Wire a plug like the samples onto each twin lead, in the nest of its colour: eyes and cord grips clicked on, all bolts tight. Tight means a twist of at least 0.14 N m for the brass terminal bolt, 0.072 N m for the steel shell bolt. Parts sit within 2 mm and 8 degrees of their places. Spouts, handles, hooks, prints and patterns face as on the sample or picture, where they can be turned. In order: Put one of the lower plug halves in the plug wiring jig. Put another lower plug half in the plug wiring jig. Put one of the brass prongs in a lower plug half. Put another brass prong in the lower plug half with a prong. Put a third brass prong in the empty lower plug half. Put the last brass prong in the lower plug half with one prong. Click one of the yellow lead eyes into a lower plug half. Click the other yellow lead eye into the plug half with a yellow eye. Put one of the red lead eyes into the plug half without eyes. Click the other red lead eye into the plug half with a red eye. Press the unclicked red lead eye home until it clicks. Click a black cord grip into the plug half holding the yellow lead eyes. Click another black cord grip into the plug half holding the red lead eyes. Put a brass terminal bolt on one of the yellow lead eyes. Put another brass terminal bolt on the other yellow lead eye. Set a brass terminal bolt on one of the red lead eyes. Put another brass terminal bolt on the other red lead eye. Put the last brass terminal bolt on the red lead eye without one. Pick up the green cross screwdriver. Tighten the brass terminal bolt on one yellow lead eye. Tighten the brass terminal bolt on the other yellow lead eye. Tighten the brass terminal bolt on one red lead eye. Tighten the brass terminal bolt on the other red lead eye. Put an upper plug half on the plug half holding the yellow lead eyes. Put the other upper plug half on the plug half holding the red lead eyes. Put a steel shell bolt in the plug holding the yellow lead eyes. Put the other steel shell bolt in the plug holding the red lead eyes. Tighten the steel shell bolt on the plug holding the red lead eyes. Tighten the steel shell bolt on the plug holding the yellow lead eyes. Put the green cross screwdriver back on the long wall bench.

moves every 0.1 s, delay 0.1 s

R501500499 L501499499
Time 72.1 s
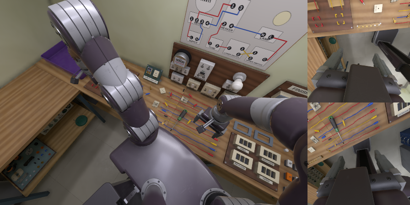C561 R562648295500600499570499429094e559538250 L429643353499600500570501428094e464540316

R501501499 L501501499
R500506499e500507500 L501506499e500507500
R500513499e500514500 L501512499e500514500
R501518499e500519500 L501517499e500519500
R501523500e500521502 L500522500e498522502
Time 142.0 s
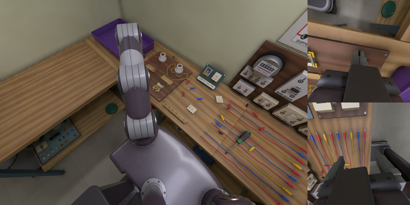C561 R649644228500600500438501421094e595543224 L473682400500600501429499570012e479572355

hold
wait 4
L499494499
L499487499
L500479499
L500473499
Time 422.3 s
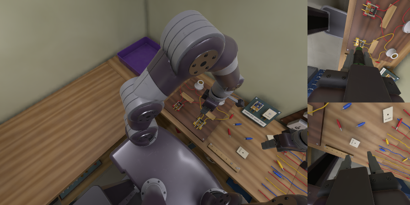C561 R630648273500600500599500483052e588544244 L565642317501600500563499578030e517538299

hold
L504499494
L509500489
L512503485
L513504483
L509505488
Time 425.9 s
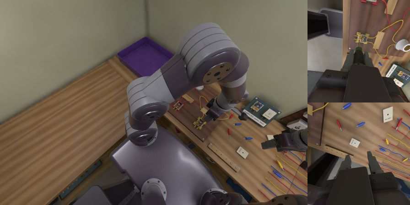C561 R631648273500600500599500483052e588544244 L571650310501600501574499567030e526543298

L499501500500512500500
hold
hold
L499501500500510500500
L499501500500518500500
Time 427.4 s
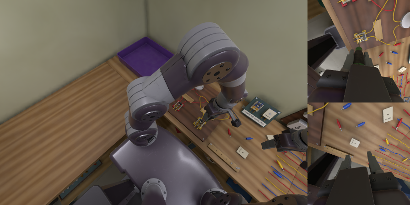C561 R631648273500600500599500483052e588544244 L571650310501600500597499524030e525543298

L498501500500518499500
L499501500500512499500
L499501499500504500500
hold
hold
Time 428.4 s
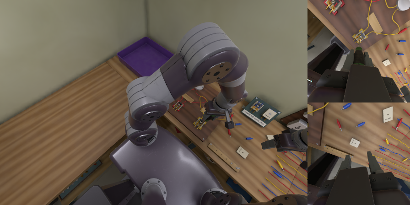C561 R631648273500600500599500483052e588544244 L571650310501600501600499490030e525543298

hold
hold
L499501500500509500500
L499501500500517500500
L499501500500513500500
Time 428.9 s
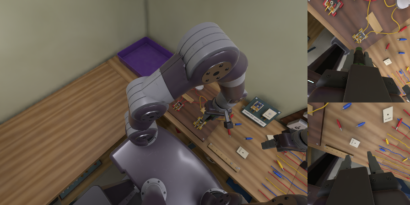C561 R631648273500600500599500483052e588544244 L571650310501600501599499484030e525542298

hold
hold
L499501500500510499500
L499501500500518499500
L499501500500513499500
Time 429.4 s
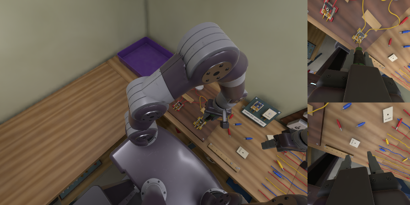C561 R631648273500600500599500483052e588544244 L571650310501600501595499467030e525542298

hold
hold
L499501499500510500500
L499501499500518500500
L499501500500513500500
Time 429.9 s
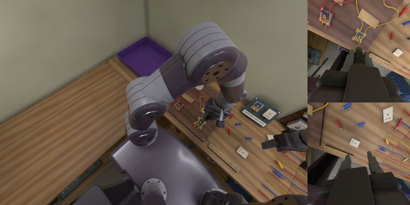C561 R631648273500600500599500483052e588544244 L571650310501600501588500452030e525542298

hold
hold
L499501499499510499500
L499501500500518499500
L499501499500514499500
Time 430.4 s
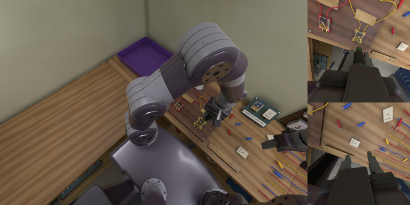C561 R631648273500600500599500483052e588544244 L571650310501600501579500439030e525542298

L500501499
hold
hold
L499501500499511499500
L499501500499519499500
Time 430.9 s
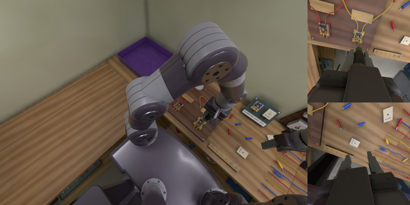C561 R631648273500600500599500483052e588544244 L571650310501600501571500430030e525542298

L499501500500514500500
L499501499500506500500
hold
hold
L499500499499491499500
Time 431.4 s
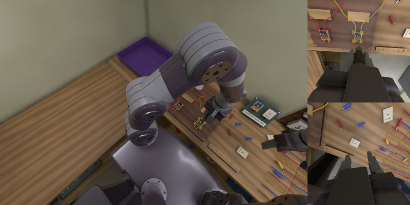C561 R631648273500600500599500483052e588544244 L571650311501600501560500420030e525542298

L499500499499482499500
L500500499499486500500
hold
L499500499
hold
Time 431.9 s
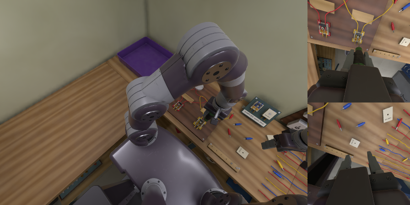C561 R630648273500600500599500483052e588544244 L571650311501600500573500432030e525543298

hold
L499499499
L499497499
L499496500
L499496500
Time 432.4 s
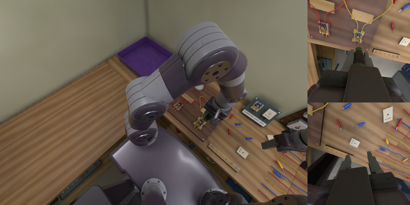C561 R630648273500600500599500483052e588544244 L571650310501600500573499432030e525542298

L499494499
L499492499
L499494500
L499496500
hold
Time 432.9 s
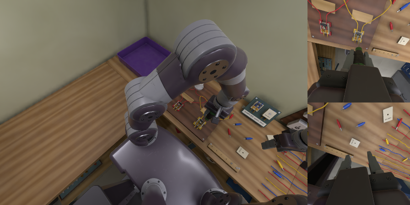C561 R630648273500600500599500483052e588544244 L571647310501600500573499432030e523541297

hold
hold
L499495500500497500500
L499492500500493500500
L498492501500484500500
L498494501500475500500
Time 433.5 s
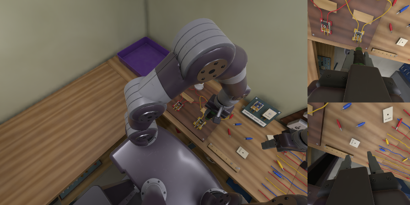C561 R630648273500600500599500483052e588544244 L571646310501600500577499436030e522541297

L498497501500470500500
L498498501500466500500
L498499502500465500500
L498499502500465499500
L498499501500465499500
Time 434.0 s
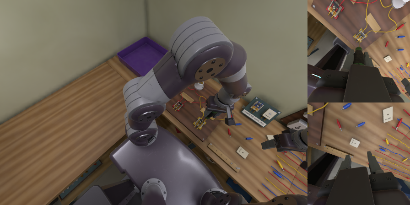C561 R630648273500600500599500483052e588544244 L570644311501600500599499489030e521540297

L497499501500465500500
L497499501500464500500
L498499501500464500500
L498499502500464500500
L498499502500465500500
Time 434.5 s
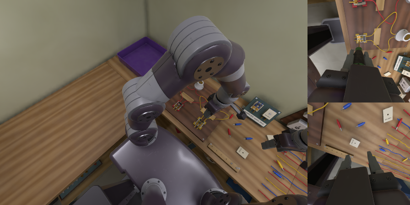C561 R630648273500600500599500483052e588544244 L569644312501600501584499554030e520540297

L498499501500465500500
L498499501500466500500
L498500501500469500500
L498500501500473500500
L498500501500478499500
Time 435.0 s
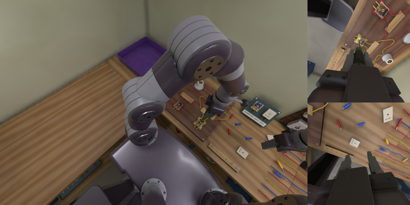C561 R630648273500600500599500483052e588544244 L569644313501600500534499594030e520540298

L498501501500484499500
L498503500500490500500
L499504499
L499502499500499500500
L499500500
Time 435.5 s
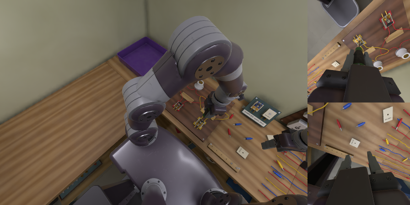C561 R630648273500600500599500483052e588544244 L569646313501600500508500600030e521540298

hold
hold
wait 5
L499502500
L499505500
L499505500
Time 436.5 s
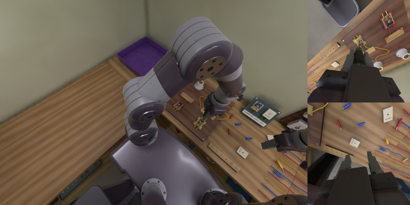C561 R630648273500600500599500483052e588544244 L569647314501600500508500600030e522541299

L499503499
L499502499
L499502500
L499502500
L499502500
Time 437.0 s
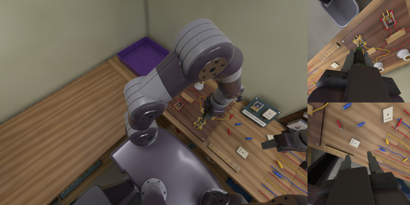C561 R630648273500600500599500483052e588544244 L569649314501600500508500600030e523542299

L499502499
hold
hold
L499502499500523499500
L498501499500547499500
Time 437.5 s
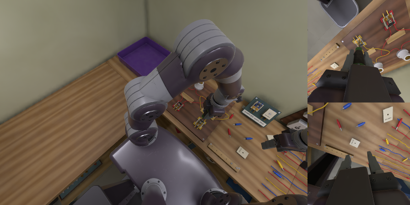C561 R631648273500600500599500483052e588544244 L569650314500600501513499599030e524542299

L498501499500555500500
L498501499500556500500
L498501499500556500500
L498501499500556500500
L498501500500556500500
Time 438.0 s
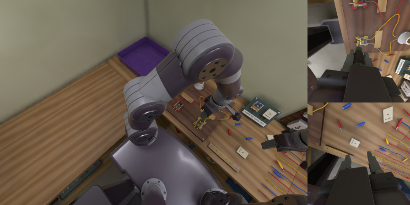C561 R631648273500600500599500483052e588544244 L568650313501600501592499539030e523542299

L498501500500557500500
L498501500500556500500
L498501500500556500500
L498501501500556500500
L499501501500556500500
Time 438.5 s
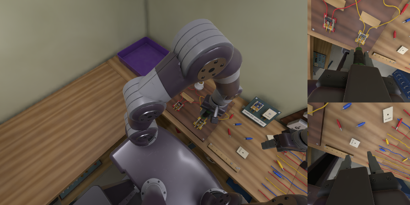C561 R631648273500600500599500483052e588544244 L568650314501600501579500438030e523542299

L499501500500556500500
L499501500500556500500
L499501500500556500500
L500501501500557500500
L500501500500556500500
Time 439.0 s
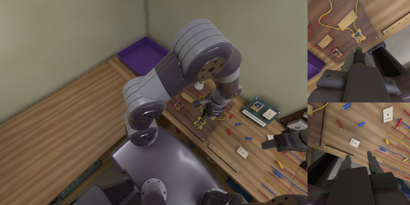C561 R631648273500600500599500483052e588544244 L568650314501600501483501401030e523542299

L500501500500556500500
L500501500500556500500
L500501500500555500500
L500501499500556500500
L500501499500557500500
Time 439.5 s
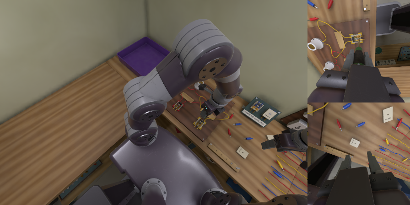C561 R631648273500600500599500483052e588544244 L568650315501600501406501467030e523542300

L500501499500556500500
L500501499500556500500
L499501499500557500500
L499501498500552500500
L499501499500532500500
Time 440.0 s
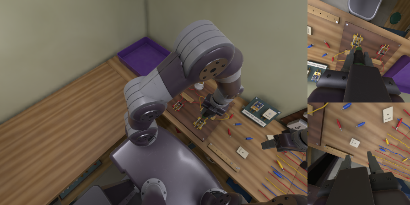C561 R631648273500600500599500483052e588544244 L569650314501600501425500566030e524542299

hold
L499501500500502500500
hold
L499500499
L498497500500496499500
